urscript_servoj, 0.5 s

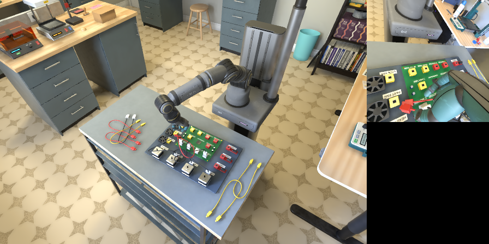R joints -9 46 -36 63 -151 -99 34, 498 -84 953, 6 -34 -94, -58 76 -31, 16, tips 12 19 104, 13 60 105, 5 36 62. Torso joints 509. Base. Camera 1011 396 1758, -51 -45 -73, -61 79 -5
servoj([-0.1644, 0.8045, -0.6300, 1.0948, -2.6441, -1.7272, 0.5953])
rq_move(203)
set_thumb([0.012, 0.019, 0.104])
set_index([0.013, 0.060, 0.105])
set_middle([0.005, 0.036, 0.062])
set_torso([0.509])
set_base([0.000, 0.000, 0.0000])

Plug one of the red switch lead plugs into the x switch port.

servoj([-0.1616, 0.8313, -0.6321, 1.1118, -2.6529, -1.6864, 0.5701])
set_middle([0.005, 0.036, 0.063])
